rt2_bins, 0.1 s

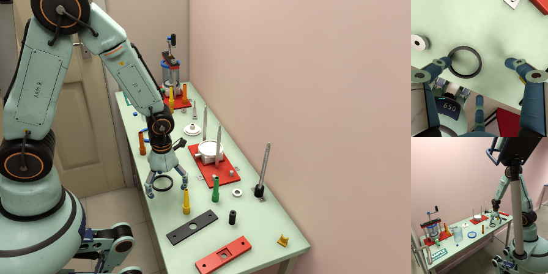R 303 -23 35, 1 0 -100, 0 -100 0, 106, tips 0 -64 147, 52 30 147, -51 30 147. Base. Camera 158 -691 741, 31 73 -60, 93 -36 3

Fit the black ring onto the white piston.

0 128 128 128 128 128 128 93 128 130 128 128 128 128 128 128 128 128 128 128
